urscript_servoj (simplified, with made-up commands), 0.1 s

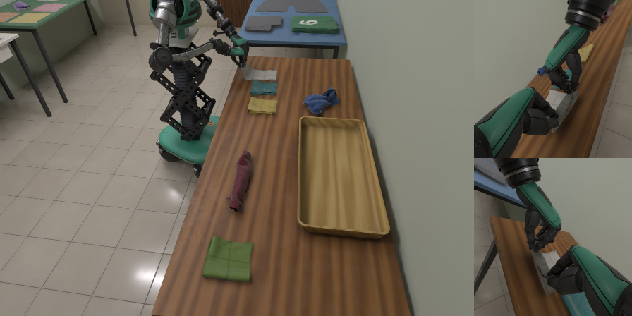R joints -5 56 -31 135 21 -40 23, 356 -99 865, 22 17 -96, 76 59 28, 0, tips 12 40 125, 17 52 126, 3 53 126, -13 47 122, -27 49 109. L joints 25 42 -64 130 4 -55 42, 356 -18 865, 21 -17 -96, -76 60 -27, 0, tips 12 -41 125, 17 -52 126, 3 -51 126, -12 -45 120, -28 -49 110. Torso joints 300. Base. Camera 606 -1825 1680, -13 74 -66, 99 14 -3
right: servoj([-0.0836, 0.9744, -0.5334, 2.3641, 0.3657, -0.6956, 0.3989])
right: rq_move(255)
right: set_thumb([0.012, 0.040, 0.125])
right: set_index([0.017, 0.052, 0.126])
right: set_middle([0.003, 0.053, 0.126])
right: set_ring([-0.013, 0.047, 0.122])
right: set_little([-0.027, 0.049, 0.109])
left: servoj([0.4385, 0.7277, -1.1240, 2.2618, 0.0747, -0.9619, 0.7383])
left: rq_move(255)
left: set_thumb([0.012, -0.041, 0.125])
left: set_index([0.017, -0.052, 0.126])
left: set_middle([0.003, -0.051, 0.126])
left: set_ring([-0.012, -0.045, 0.120])
left: set_little([-0.028, -0.049, 0.110])
set_torso([0.300])
set_base([0.000, 0.000, 0.0000])

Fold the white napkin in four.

right: servoj([0.0130, 0.9629, -0.5544, 2.3399, 0.4465, -0.7519, 0.3679])
right: set_thumb([0.017, 0.065, 0.114])
right: set_index([0.020, 0.035, 0.119])
right: set_middle([0.004, 0.045, 0.122])
left: servoj([0.5040, 0.7116, -1.1184, 2.2392, 0.1512, -0.9971, 0.7217])
left: set_thumb([0.018, -0.067, 0.114])
left: set_index([0.019, -0.036, 0.120])
left: set_middle([0.004, -0.043, 0.122])
set_base([0.000, 0.000, -0.0001])
